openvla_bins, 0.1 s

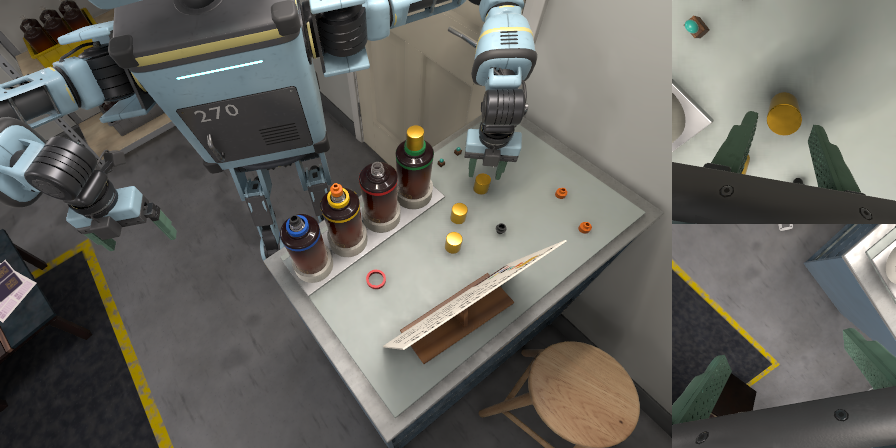R -367 26 777, 14 51 85, 98 -18 -5, 110. L 358 -124 995, 14 51 85, 96 13 -23, 50. Base. Camera 910, -14 -51 -85

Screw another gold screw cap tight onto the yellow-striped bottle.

128 128 128 128 128 128 255 129 130 131 128 128 128 117 128 128 128
